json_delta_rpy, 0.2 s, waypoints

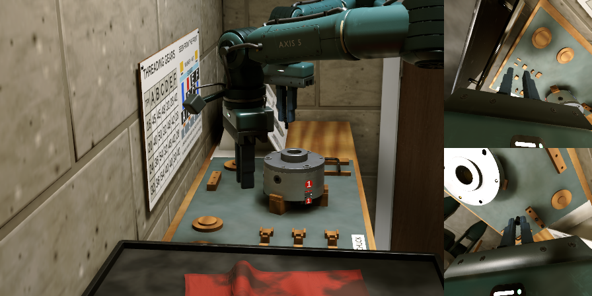R 485 -126 169, 0 -1 -100, 89 -46 0, 11. L 527 280 168, 0 0 -100, 36 -93 -1, 21. Base. Camera 406 1196 505, 16 -94 -30, -99 -16 -3

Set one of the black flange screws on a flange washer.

{"right": {"position": {"x": -13.6, "y": 46.0, "z": -0.1}, "rotation": {"roll": 0.3, "pitch": 0.3, "yaw": 47.2}, "grip": 0.00}, "left": {"position": {"x": 0.1, "y": -0.1, "z": -0.4}}, "base": {"forward": 0.0, "left": 0.3, "turn_left": 0.0}}
